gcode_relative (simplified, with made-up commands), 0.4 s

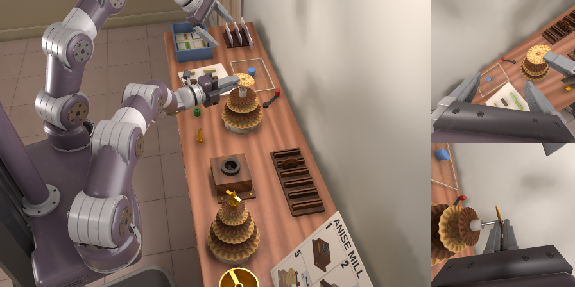R 583 235 199, 100 3 0, 0 0 100, 8. L 605 379 298, 58 -27 -77, -76 -52 -39, 94. Base. Camera 96 -701 1035, 27 63 -73, 90 -43 -3

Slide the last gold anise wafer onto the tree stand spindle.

T1 G91 G1 X0.2 Y0.2 Z-33.5 A0.1 B1.4 C0.0 S8.9
